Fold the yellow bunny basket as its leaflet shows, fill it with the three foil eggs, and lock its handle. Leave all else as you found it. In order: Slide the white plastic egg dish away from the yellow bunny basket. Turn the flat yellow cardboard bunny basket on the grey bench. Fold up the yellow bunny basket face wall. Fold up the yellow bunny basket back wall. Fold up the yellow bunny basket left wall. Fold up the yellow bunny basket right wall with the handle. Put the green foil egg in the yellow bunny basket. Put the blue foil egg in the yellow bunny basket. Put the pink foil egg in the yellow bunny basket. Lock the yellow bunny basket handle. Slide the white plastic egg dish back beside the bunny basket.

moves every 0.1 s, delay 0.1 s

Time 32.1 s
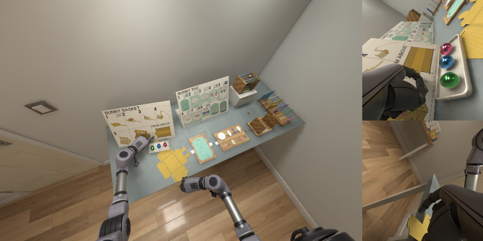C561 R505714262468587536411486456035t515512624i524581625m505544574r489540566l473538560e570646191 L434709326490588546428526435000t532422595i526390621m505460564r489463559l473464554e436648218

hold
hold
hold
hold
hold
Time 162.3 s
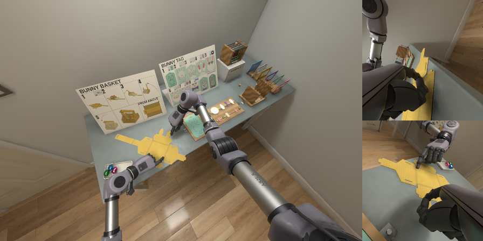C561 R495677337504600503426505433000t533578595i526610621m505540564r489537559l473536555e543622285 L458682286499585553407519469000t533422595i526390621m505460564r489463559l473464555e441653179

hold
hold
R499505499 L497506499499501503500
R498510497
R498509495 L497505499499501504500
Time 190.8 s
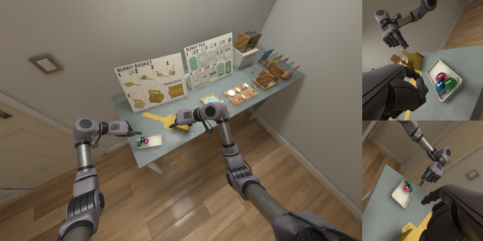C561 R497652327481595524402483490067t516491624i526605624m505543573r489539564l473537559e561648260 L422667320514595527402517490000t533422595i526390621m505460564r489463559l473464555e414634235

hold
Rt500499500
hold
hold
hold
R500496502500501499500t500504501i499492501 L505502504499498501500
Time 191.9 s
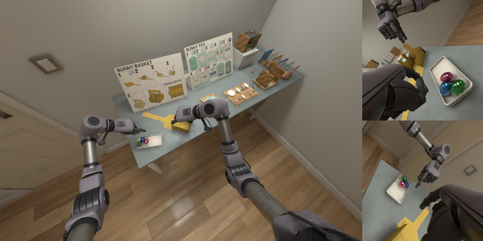C561 R497648331488595527401488498052t515499624i524589626m505544574r489540566l473538560e558646264 L429670325507598519404512476000t533422595i526390621m505460564r489463559l473464555e420634239

R500500517503508495500t500511500i499489500 L518507512491487504500
R500503517503508495500t500511500i499489500 L520508512491488504500
R500505517503508495500t500511500i499489500 L523510512492488504500
R501508516502507496500t500510500i499489500 L526511513493489503500
R501510511502505497500t500508500i499489500 L526511511494492502500
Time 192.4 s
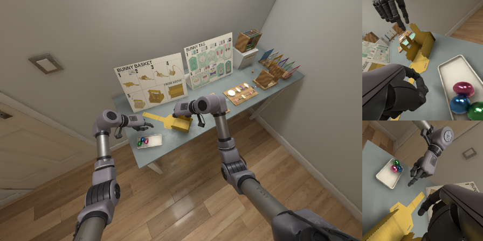C561 R497650341502595532401498513026t515516624i523571626m505544574r489540566l473538560e554644267 L440675331497600503412499453000t533422595i526390621m505460564r489463559l473464555e430634245

R500510508502503498500t500508500i500495500 L524511509496495502500
R500508504501502499500t500509500i500496500 L517508506499497501500
R500505502t500502500i500495499 L512505503500499500500
Rt501512497i499484495m500500498r500500498l500500498 L506503501
R500501500t500501500i500501500m500499500r500501500l500500499
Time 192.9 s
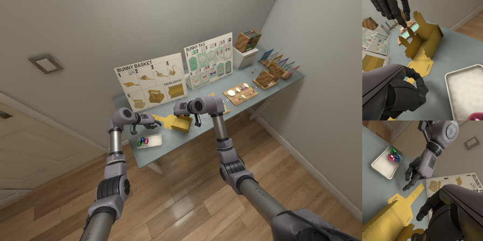C561 R498654344506594534402500517011t515526624i522560625m505544574r489540566l473538560e553644266 L449679335495600497415495447000t533422595i526390621m505460564r489463559l473464555e436633248

Rt499503500i500505501m500500501r500500501
Rt500505499i500499499m500500499r500500499
Rt499499501i500503501m500501500r500499500l500500501
Rt500501500i500499500
Rt500497501i501505502m500500501r500500501
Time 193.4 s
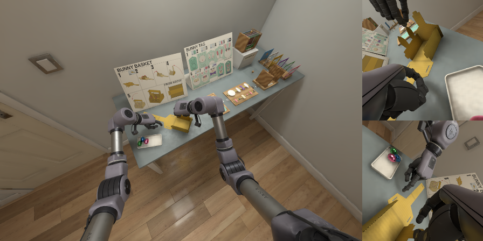C561 R498654344506594534402500517006t515531624i522560625m505544574r489540566l473538560e553645266 L450679335496600497415495447000t533422595i526390621m505460564r489463559l473464555e436633248

R501500500
hold
hold
hold
R499510500
R499521500
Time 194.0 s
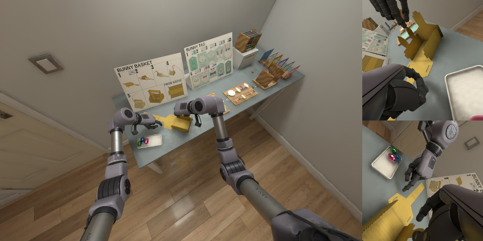C561 R498655344506594534402500517008t515530624i522562626m505544574r489540566l473538560e553645265 L450679335496600497415495447000t533422595i526390621m505460564r489463559l473464555e436633248

R499527499
R499530500
R499531500
R499530500
R500530500
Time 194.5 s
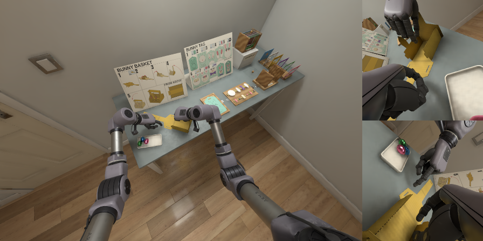C561 R497672344506594534402500517008t515530624i522562626m505544574r489540566l473538560e554648260 L450679335496600497415495447000t533422595i526390621m505460564r489463559l473464555e436633248

R500527500 L500501500
R500520499 L500505500
R500514499 L500509500
R500508500 L502509500
R500510500 L505505501
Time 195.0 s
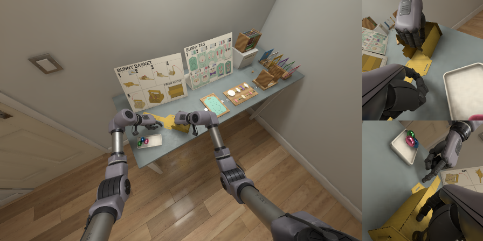C561 R498680344506594534402500518008t515530624i522562626m505544574r489540566l473538560e554649257 L450682335496600497415495447000t533422595i526390621m505460564r489463559l473464555e436633248

L508503500
L509502500
L506501499i500499500
L503501498
L502498498i501495498
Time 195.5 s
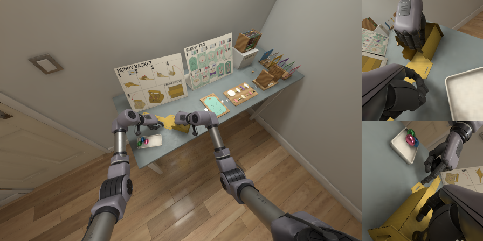C561 R498680345507593535402500518008t515530624i522562626m505544574r489540566l473538560e554649257 L453682336496600498415496447000t533422595i526395623m505460564r489463559l473464555e438633248

L503494498
L504490498500500500500i501494498
L504489497501500498500i501492497
L506490496504501493500
L509492495506501489500i501491497
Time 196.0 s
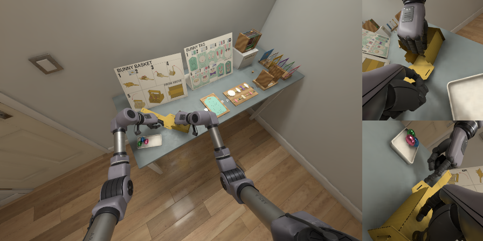C561 R498680345507594535402500518008t515530624i522562626m505544574r489540566l473538560e554649257 L454677335500600501416501446000t533422595i526396623m505460564r489463559l473464555e438635246

L512496494507501487500i501488496
R500510498 L514498493507501488500
L517499493503500493500i501488496
L520500493i501487495
L519502495i501488495
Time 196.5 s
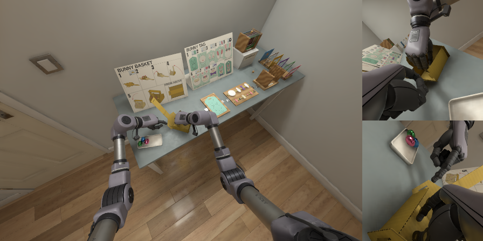C561 R497680345507594534402501518008t515530624i522562626m505544574r489540566l473538560e554649257 L461674333517598511417520448000t533422595i527387620m505460564r489463559l473464555e440640240

L516502495i501493496
L509498497500500501500i500498499
L506499497i500497499
L504497498i500498499
Ri501506501 L500495499i500499499
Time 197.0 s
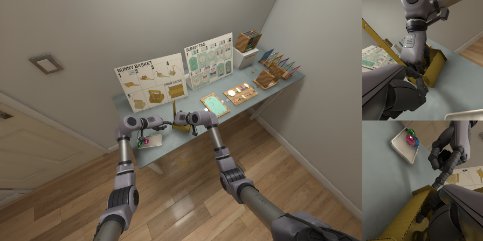C561 R497681345506594534402500518005t515530624i521558624m505544574r489540566l473538560e554649257 L466674332516598510417519447000t533422595i527385619m505460564r489463559l473464555e443642239

Ri501507502 L495494501i500499499
Ri501508502 L491496502i500503501
L493498501i499505503
Ri501508502 Li499505502
Ri501509503
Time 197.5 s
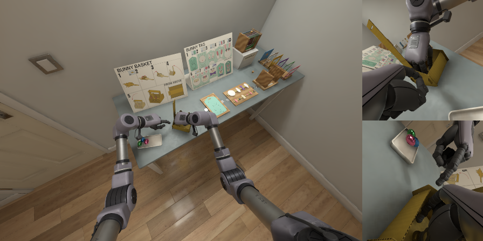C561 R497681345506594534402499518006t515530624i522559624m505544574r489540566l473538560e554649257 L463672332516598510417519447000t533422595i527388621m505460564r489463559l473464555e441640240

Ri501510503
R500504498i501510503 L499499499
R500498498i501511503 L498496500
R500488499i501511503 L496493501
R500475500 L496493501
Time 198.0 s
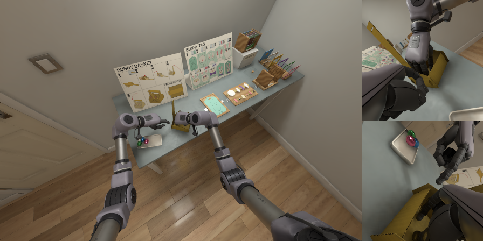C561 R497679344506594534402500517011t515530624i522569627m505544574r489540566l473538560e554649258 L462670332516598510417519447000t533422595i526390621m505460564r489463559l473464555e440640241

R500465501i500496499 L498495501
R501462499i500493498
R502464496
R506465489499499500500i500497499
R512468481499498501500
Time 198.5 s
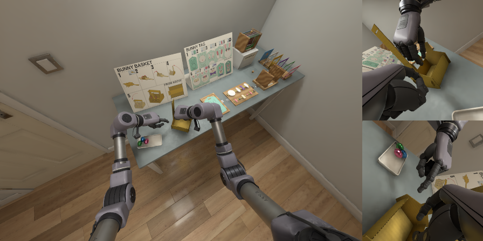C561 R499659342505594534401500517009t515530624i522563626m505544574r489540566l473538560e555647262 L462668333516598510417519447000t533422595i526390621m505460564r489463559l473464555e440640241

R518473477499496502500i500499500
R523477477498494503500
R527482481497493504500
R530487485497493505500
R531493489497493505500
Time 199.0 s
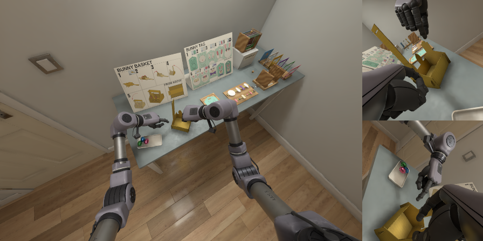C561 R511647331496595532400494507008t515530624i522562626m505544574r489540566l473538560e572646262 L462668333516598510417519447000t533422595i526390621m505460564r489463559l473464555e440640241

R531499494497492505500
R530507501497492505500
R528515507497492505500
R521523515498493504500
R514528520498495503500
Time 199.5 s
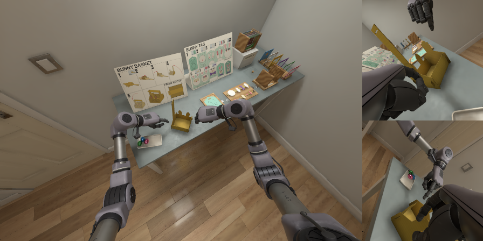C561 R526652332483595525401485492008t515530624i522562626m505544574r489540566l473538560e589641261 L462669333516598510417519447000t533422595i526390621m505460564r489463559l473464555e440640241

R506526520499497502500
R501521516
R499512508
hold
hold
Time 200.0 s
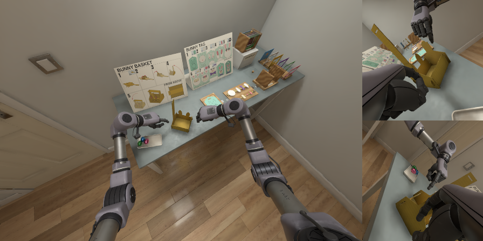C561 R527661339481595524402483490008t515530624i522562626m505544574r489540566l473538560e586641263 L462669333516598510417519447000t533422595i526390621m505460564r489463559l473464555e440640241

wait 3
Lt500502502i500501501
Lt499516516i500502502m500500501r500500501
R500500501 Lt494543530i500504503m500499505r500499503l500500501
Lt489569528i500505503m500500506r500499504l500499502
R500500500 Lt485571512m500498508r500498506l500499504
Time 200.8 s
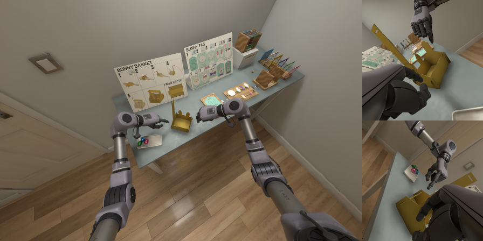C561 R527661339481595524402483490008t515530624i522562626m505544574r489540566l473538560e586641263 L462669333516598510417519447008t530449619i526392623m505459567r489462561l473464555e440640241

Lt487550499m500497506
Lt492525495r500498503l500499503
Lr500499501
hold
L498500499501502500500t500493501i500503501
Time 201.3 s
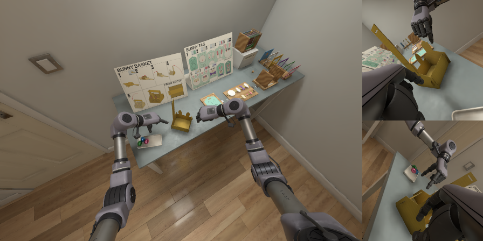C561 R527661339481595524402483490008t515530624i522562626m505544574r489540566l473538560e586641263 L462669333516598510417519447071t515511623i526395625m505456574r489460566l473462560e440640241

L496499497502504501500t500489501i499507501
L493499493504506502500t500487501i499510501
L489499490506510503500t500488500i499510500
L486500487508513504500t500489500i499509499
L485500487508513505500t500489500i499510500
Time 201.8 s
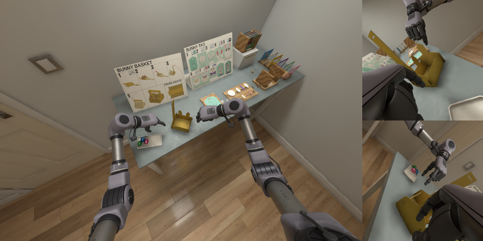C561 R527661339481595524402483490008t515530624i522562626m505544574r489540566l473538560e586641263 L458668329514598516410519460049t515496624i525408626m505456574r489460566l473462560e437641238

L485500486508513505500t500489500i499510500
L484500486508514504500t500489500i499510500
L484500486508514504500t500497500i499510500
L483499486508513505500t500499500i500505500
L483500486507513505500t500500501i500505500
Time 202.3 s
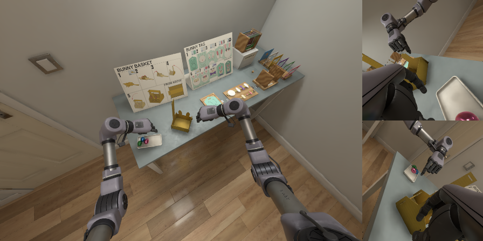C561 R527661339481595524402483490008t515530624i522562626m505544574r489540566l473538560e586641263 L449668322511595528402515487028t515483624i523423626m505456574r489460566l473462560e431643233

L483500485507514504500t500498500
L483500485508514504500t500501500i500502500
L483500486508513505500t500492499i499509499m500500499r500500499l500500499
L483501486507512505500t500499500i500501500m500501500r500500501l500500499
L485500487507512504500t500495499i500504499m500500499r500501500
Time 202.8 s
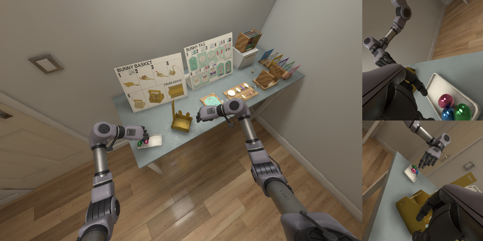C561 R527661339481595524402483490008t515530624i522562626m505544574r489540566l473538560e586641263 L440668314511591540401506514021t515479624i522431625m505456574r489460565l473462559e424643228

L487500489506510503500t500502500i500496500m500500501r500500501l500500501
L490500492503506502500l500500501
L495500496501503501500
hold
hold
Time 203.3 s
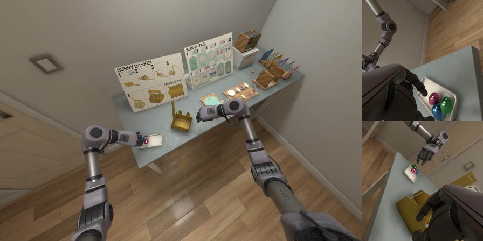C561 R527661339481595524402483490008t515530624i522562626m505544574r489540566l473538560e586641263 L435667310513588545404500527023t515480624i523428625m505457575r489460567l473462560e420643225

hold
L500500500
L500501500500499500500t500498500
L500504499500497502500t500497500i500502500m500500499r500500499
L500507498501494503500t500490499i499509499m500500497r500500498l500500498
L501511498501491504500t500500501i500501500m500500499r500500499l500500499
L501514498501491504500t500502500m500500501l500500501
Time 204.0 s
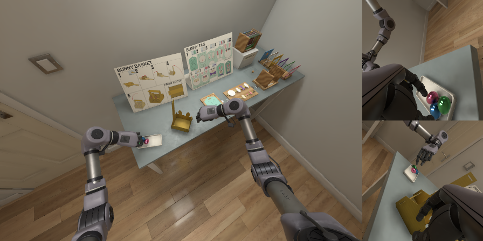C561 R527661339481595524402483490008t515530624i522562626m505544574r489540566l473538560e586641263 L435670310507588546402497521015t515474624i522432625m505456573r489460565l473462559e421646221

L500516499501494503500r500500501l500500501
L500517500t500502500
L500513500
L500509500
L500505500
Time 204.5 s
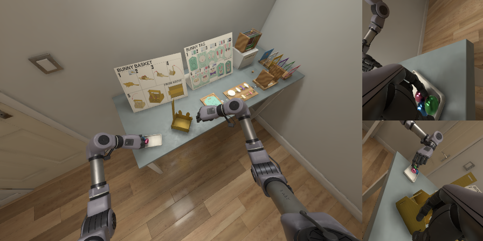C561 R527661339481595524402483490008t515530624i522562626m505544574r489540566l473538560e586641263 L434678309500588547401493513021t515479624i523429625m505456574r489460566l473462560e423648218

hold
hold
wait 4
L501500500
hold
hold
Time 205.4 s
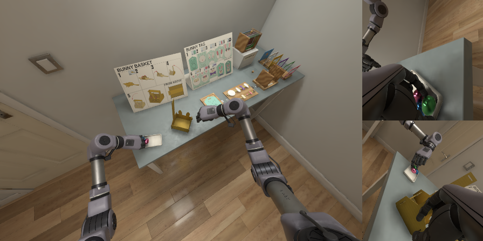C561 R527661339481595524402483490008t515530624i522562626m505544574r489540566l473538560e586641263 L435679309500588547401493514021t515479624i523429625m505456574r489460566l473462560e424648218

hold
Lt500496500i500502501
Lt500494500i500503501
Li500504500
Lt500495500i499507500
Lt500495500i499506500
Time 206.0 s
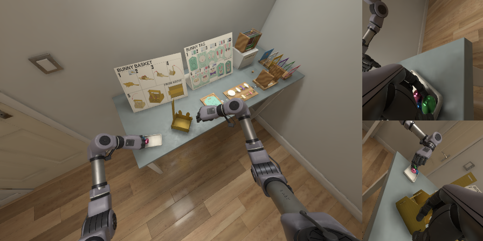C561 R527661339481595524402483490008t515530624i522562626m505544574r489540566l473538560e586641263 L435679309500588547401493514015t515474624i522432626m505456574r489460566l473462560e424648218

Lt500499500i500502500
Lt501495499i500505498m500500499r500500499l500500499
Lt501491497i499509496m500500497r500500497l500500497
Lt501489497i499510497
Lt501488497i499510497m500500497r500500497l500500497
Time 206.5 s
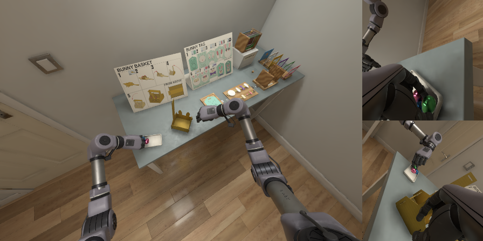C561 R527661339481595524402483490008t515530624i522562626m505544574r489540566l473538560e586641263 L435679309500588547401493514011t515472625i522435625m505456573r489460565l473462558e424648218

Lt502488497m500500497r500500497l500500498
Li499510497m500500497l500500498
Lt503489497m500500497r500500497l500500498
L500497500i499511497m500500497l500499498
L500493500m500500497r500499497l500499498
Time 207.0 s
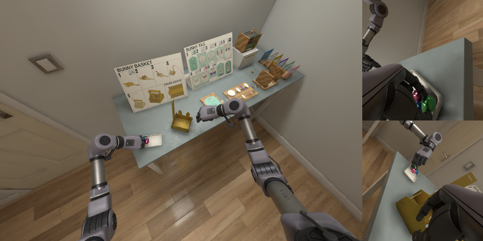C561 R527661339481595524402483490008t515530624i522562626m505544574r489540566l473538560e586641263 L435679309500588547401493514010t514471624i522436625m505456568r489460560l473462554e423648218

L500486500t503489497m500500497l500499498
L500480500
L499478501m500499498r500499498l500499499
L499479501
L500485500
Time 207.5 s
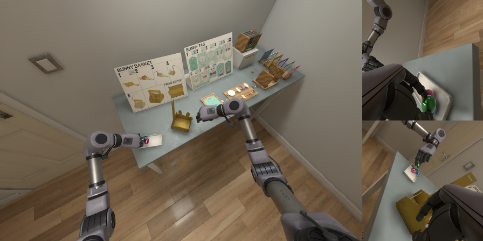C561 R527661339481595524402483490008t515530624i522562626m505544574r489540566l473538560e586641263 L434669310500588548401493513010t514471624i522436625m505456564r488458556l472461552e422646220

L500492500
L500497500
hold
hold
B500499500
B499492500
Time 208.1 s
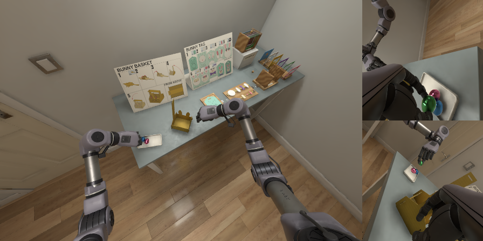C561 R527661339481595524402483490008t515530624i522562626m505544574r489540566l473538560e586641263 L435666309500588547401493514010t514471624i522436625m505455564r488458556l472460552e421646221

B497480501
B494466501
B492455501
B490447501
Lt501493498m500500499r500499500l500499499 B490443501
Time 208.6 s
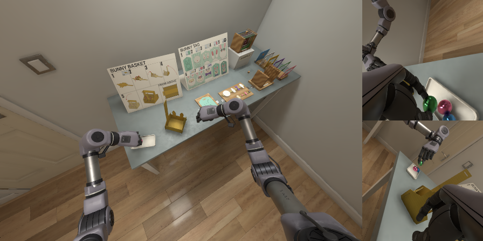C561 R537657342481595524402483490008t515530624i522562626m505544574r489540566l473538560e599638267 L445662312500588547401493513000t516463622i521444623m505455564r488458556l472460552e435642224

Lt500497500i500502500 B490441501
Lt498509503i500492503m500501511r500502510l501502508 B490445501
Lt498506503i500496503 B491452501
Lt499502502i500498502 B493464501
Lt500497501i500503501 B502511500
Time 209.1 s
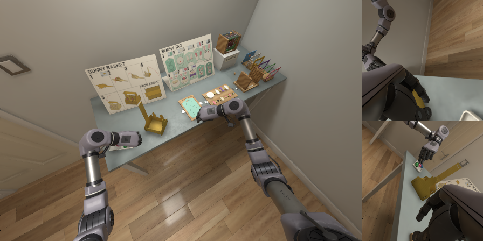C561 R535658337481595524402483491008t515530624i522562626m505544574r489540566l473538560e594638260 L442663308501588547401493514002t515466624i521441625m505457573r489460565l473462558e429643219

Lt500495500i499505500r500500501
Lt500495500i500505500
Lt500495500i500506500
Lt500496500
Lt500497499i499505499
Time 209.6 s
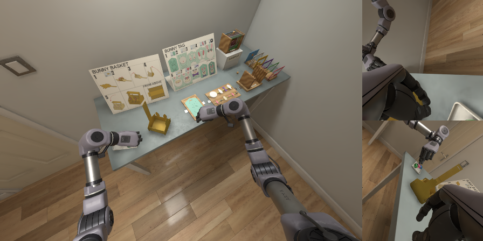C561 R531655342482595524402484491008t515530624i522562626m505544574r489540566l473538560e588635265 L438660312501588547401494514000t515460625i521447626m505456574r489460566l473462559e423639224

Lt501492497i499509496m500500498r500500498l500500499
Lt501488496i499513495m500500497r500500497l500500497
Lt502488496i499512495m500500497r500500497
Lm500500497r500500497l500500498
Lt502490496m500500497r500500497l500500498
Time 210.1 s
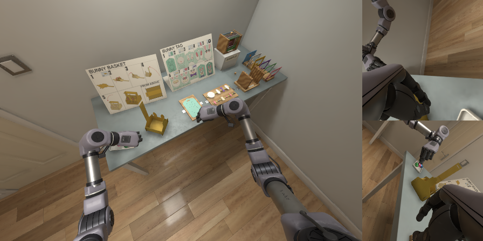C561 R531658336481595524402483491008t515530624i522562626m505544574r489540566l473538560e588638260 L438663308501588547401493515000t514458624i521450625m505456571r489460563l473462557e423643219

Lm500500497r500500497l500500498
Li499510496m500500497r500500497l500500498
Lt502491496m500500497r500499497l500499498
Lm500500497r500499497l500499498
L499499498t502497498i500504498m500500497r500499497l500499498
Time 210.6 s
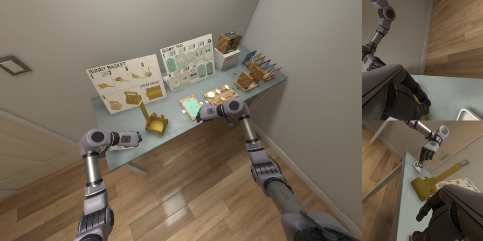C561 R530658336481595524402483491008t515530624i522562626m505544574r489540566l473538560e588638260 L437663308501588547401493515000t513458623i521451625m505456566r488459558l473462554e423643219

L496497494500499500500t501499499i500501499m500499498r500498499l500499499
L497495494501498500500m500500501r500499501
L507494504501497500500m500500502r500500503l500500501
L518493516501497500500m500500503r500501503l500501502
L526494527501497499500m500500502
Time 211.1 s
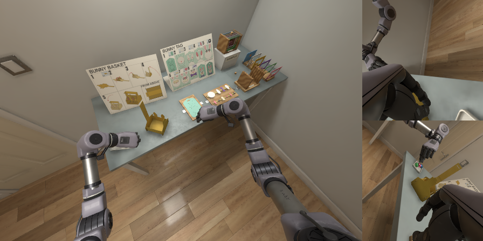C561 R530658336481595524402483491008t515530624i522562626m505544574r489540566l473538560e588638260 L439661308499587548401493511000t513459623i521450625m505456566r488458558l472461553e425643220

L528496532501497500500
L529497536501497500500r500500501l500500501
L529497539501498500500m500500501
L526498539501498500500
L521498536i500503499
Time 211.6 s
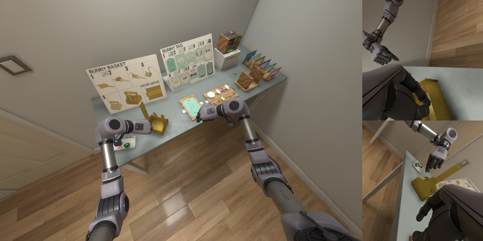C561 R530658336481595524402483491008t515530624i522562626m505544574r489540566l473538560e588638260 L454659327497587549400493506000t513459623i521450625m505456568r488459560l473461555e439638236

L514499529501499500500
L509499521t501497499
L504500509
hold
hold
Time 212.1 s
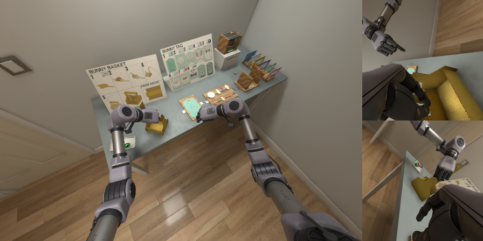C561 R530658336481595524402483491008t515530624i522562626m505544574r489540566l473538560e588638260 L460658338496587550400493505000t513459623i521450625m505456568r488459560l473461555e443633243

L499500500
L499500498
L497500491
L494501482
L491502472
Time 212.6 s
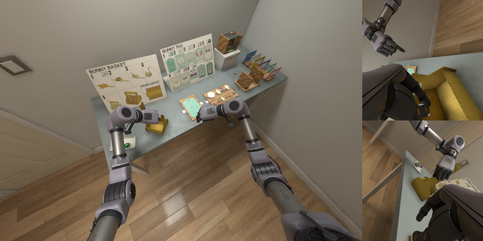C561 R530658336481595524402483491008t515530624i522562626m505544574r489540566l473538560e588638260 L459658336496586550400493505000t513459623i521450625m505456568r488459560l473461555e442634242

L490503465
L489503463
L489504464
L490504469
L493504475
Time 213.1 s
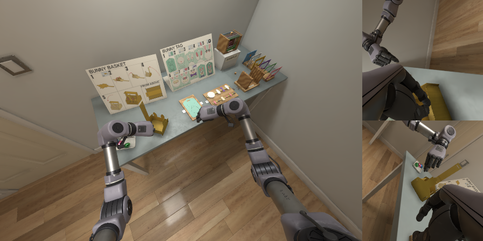C561 R530658336481595524402483491008t515530624i522562626m505544574r489540566l473538560e588638260 L454660319496586551400493505000t513459623i521450625m505456568r488459560l473461555e438644227

L495504483
L497503491
L499502497
hold
hold
